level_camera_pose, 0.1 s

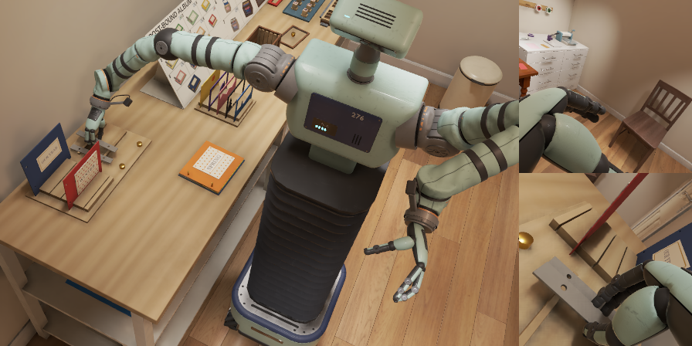R -391 1273 1154, -2 100 -5, -42 -5 -91, 16, tips 13 25 105, 20 53 106, 6 53 105. L 329 824 467, -81 44 -38, -46 -9 88, 81, tips 13 10 103, 18 -89 104, 3 -89 105. Base. Camera 1322, 9 76 64, 99 -11 0
R402818538498600495458495409016t500500500i500500500m500500500 L582706367419544462454491588081t500500500i500500500m500500500 B500500500

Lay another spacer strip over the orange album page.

R402816538498600495458495409001t501510497i499494498m500495498
